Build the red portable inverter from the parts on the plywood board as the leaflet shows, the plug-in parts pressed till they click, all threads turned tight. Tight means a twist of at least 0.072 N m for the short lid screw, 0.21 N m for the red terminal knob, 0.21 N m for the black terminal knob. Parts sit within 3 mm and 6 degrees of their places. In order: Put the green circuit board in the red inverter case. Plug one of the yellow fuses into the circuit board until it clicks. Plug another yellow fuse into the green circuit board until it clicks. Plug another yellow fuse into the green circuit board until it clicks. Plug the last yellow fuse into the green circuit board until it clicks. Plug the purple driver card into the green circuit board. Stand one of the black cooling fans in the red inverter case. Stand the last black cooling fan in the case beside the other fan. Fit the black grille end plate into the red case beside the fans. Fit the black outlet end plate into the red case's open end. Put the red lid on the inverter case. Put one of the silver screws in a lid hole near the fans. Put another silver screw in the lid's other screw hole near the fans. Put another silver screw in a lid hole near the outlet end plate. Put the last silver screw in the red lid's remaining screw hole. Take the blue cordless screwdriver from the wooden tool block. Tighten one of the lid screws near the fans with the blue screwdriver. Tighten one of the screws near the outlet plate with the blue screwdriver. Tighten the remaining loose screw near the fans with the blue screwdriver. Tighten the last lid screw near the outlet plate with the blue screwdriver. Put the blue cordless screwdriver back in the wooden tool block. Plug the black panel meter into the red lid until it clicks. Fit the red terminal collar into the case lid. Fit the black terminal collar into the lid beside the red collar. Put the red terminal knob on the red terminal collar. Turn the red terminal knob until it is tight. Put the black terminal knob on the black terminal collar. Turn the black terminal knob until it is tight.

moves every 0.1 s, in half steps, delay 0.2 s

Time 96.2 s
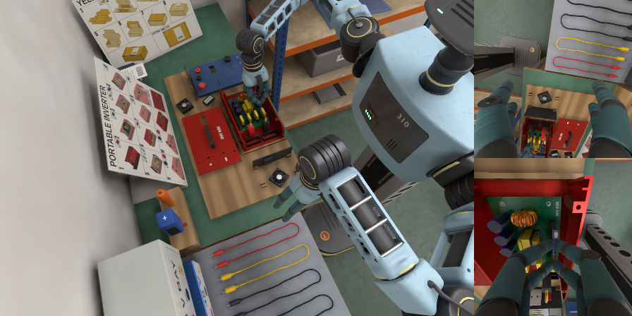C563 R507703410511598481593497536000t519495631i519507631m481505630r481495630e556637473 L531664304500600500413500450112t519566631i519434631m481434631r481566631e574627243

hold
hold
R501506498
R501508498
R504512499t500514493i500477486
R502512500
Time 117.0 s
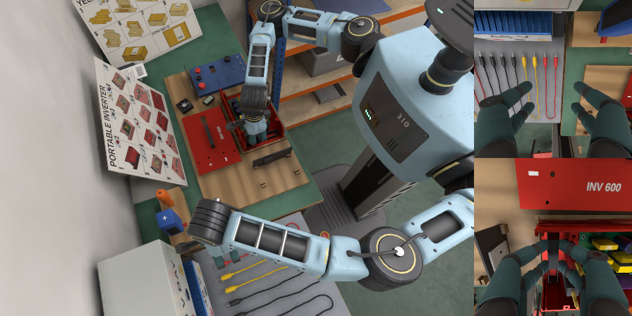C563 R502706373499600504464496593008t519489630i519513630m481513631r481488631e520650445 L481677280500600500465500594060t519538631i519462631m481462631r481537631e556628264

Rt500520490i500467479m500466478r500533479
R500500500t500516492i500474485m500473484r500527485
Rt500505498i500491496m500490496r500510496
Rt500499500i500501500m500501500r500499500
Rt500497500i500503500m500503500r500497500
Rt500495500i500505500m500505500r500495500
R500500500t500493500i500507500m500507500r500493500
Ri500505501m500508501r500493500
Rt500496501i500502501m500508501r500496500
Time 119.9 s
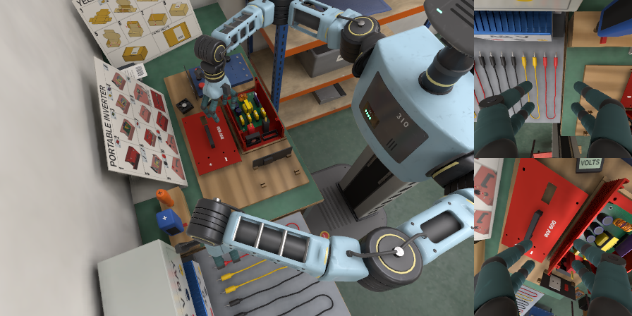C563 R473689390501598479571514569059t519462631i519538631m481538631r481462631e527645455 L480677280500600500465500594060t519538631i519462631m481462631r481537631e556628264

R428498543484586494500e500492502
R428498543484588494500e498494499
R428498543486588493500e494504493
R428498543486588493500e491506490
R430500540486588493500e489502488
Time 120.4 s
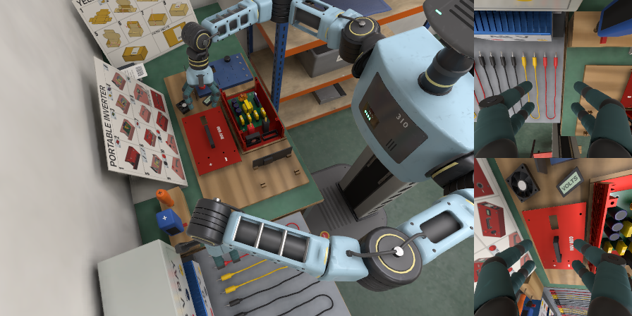C563 R457689399490595470599514510059t519462631i519538631m481538631r481462631e528644456 L480677280500600500465500594060t519538631i519462631m481462631r481537631e556628264

R429500538484588496500e488504486
R431502538484588496500e486502485
R438510534484586496500
R450524529486580495500
R460546522491556496500
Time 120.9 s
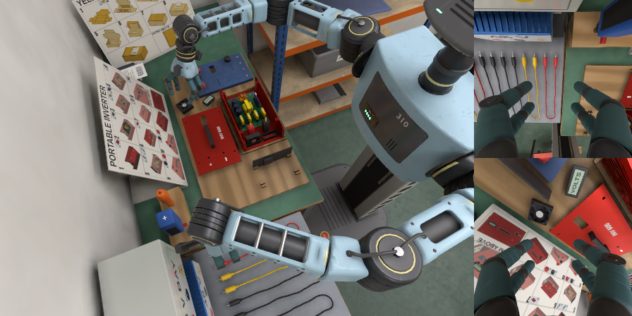C563 R440690409474592471581504441059t519462631i519538631m481538631r481462631e525644453 L480677280500600500465500594060t519538631i519462631m481462631r481537631e556628264

R471564516496530499500
R484570508
R495562503
R501546498
R505530497
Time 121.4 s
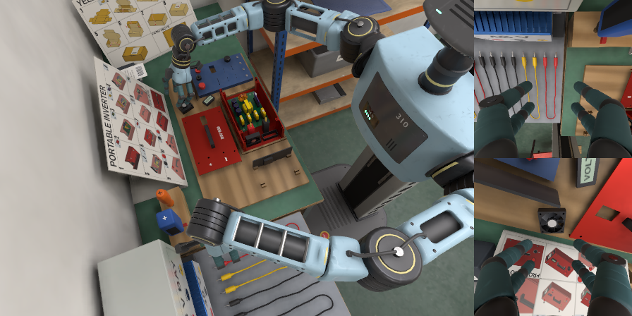C563 R433701413469592474563499422059t519462631i519538631m481538631r481462631e523647451 L480677280500600500465500594060t519538631i519462631m481462631r481537631e556628264

R503514497
R504506499
hold
R504500499
hold
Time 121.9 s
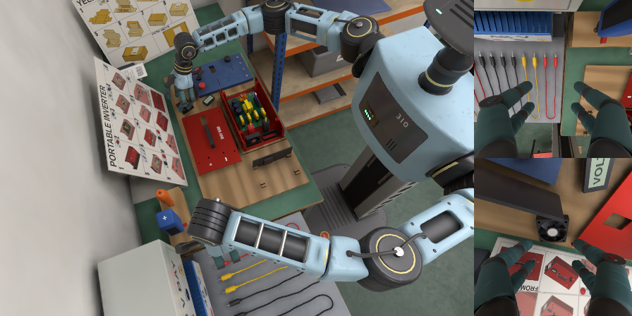C563 R433706413469591474563500423059t519462631i519538631m481538631r481462631e523649450 L480677280500600500465500594060t519538631i519462631m481462631r481537631e556628264

hold
hold
hold
R503496497
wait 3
R504514499
R504530499
R504536501
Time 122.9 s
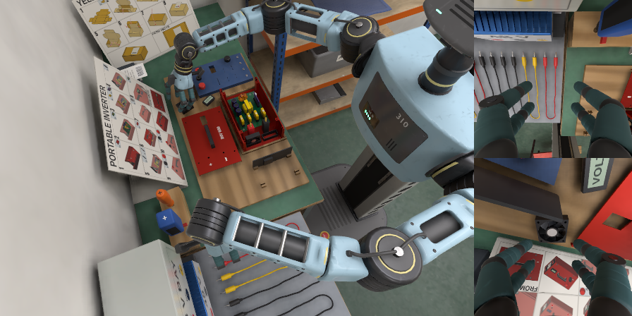C563 R433706413469591474563500423059t519462631i519538631m481538631r481462631e523649450 L480677280500600500465500594060t519538631i519462631m481462631r481537631e556628264

R502530501
R502520500
R503512497
R503504497
hold
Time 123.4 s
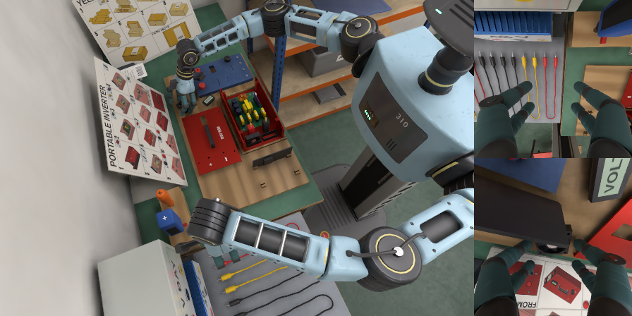C563 R433713413469591474563500423059t519462631i519538631m481538631r481462631e523651450 L480677280500600500465500594060t519538631i519462631m481462631r481537631e556628264

hold
Rt500512500i500488500m500488500r500512500
hold
Rt500511500i500489500m500488500r500511500
Rt500506498i500488497m500489498r500511498
Rt500517494i500471490m500476491r500524491
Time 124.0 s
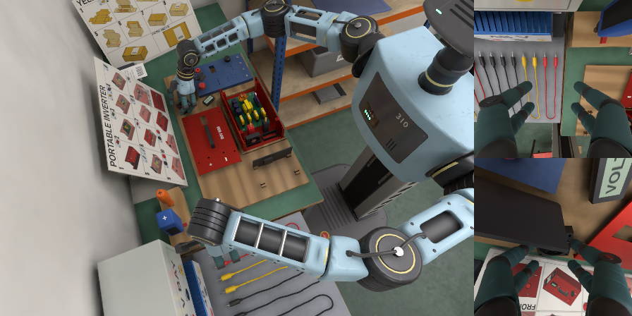C563 R433714413469591474563500423046t519470632i519532632m481528631r481472631e523652450 L480677280500600500465500594060t519538631i519462631m481462631r481537631e556628264

Rt500527489i500457480m500465482r500536482
R502492500m500470484
R504482499t500530489i500456479m500481490r500519490
R498476499t500526492i500461484m500490497r500510496
R491478498t500523493i500464486m500493498r500507498
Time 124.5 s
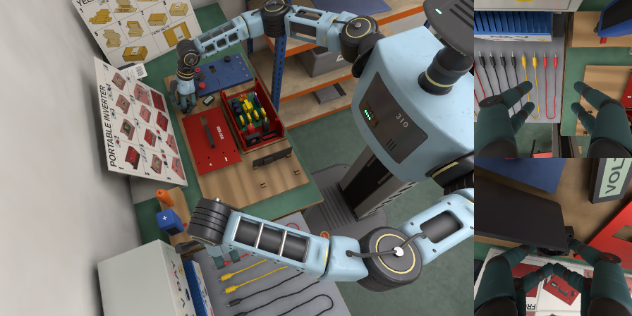C563 R433713413469591474563500423043t519471630i519531631m481506623r481495623e523652450 L480677280500600500465500594060t519538631i519462631m481462631r481537631e556628264

R483486498t500521495i500467489m500496499r500504499
R481494499t500519496i500471491m500498500r500502500
R484500500t500517496i500473492m500501500r500499500
R489500499t500516497i500476493m500503501r500498501
Rt500514497i500478494m500505501r500496501
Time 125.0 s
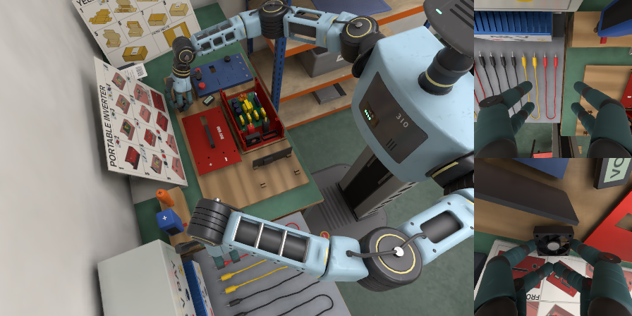C563 R430710413469591474564500423043t519471631i519531631m481507625r481494625e522651447 L480677280500600500465500594060t519538631i519462631m481462631r481537631e556628264

Rt500513498i500480495m500505502r500495502
Rm500505502
Rt500514497i500479495m500501501r500498501
Rt500515497i500478495m500499500r500501500
Ri500478494
hold
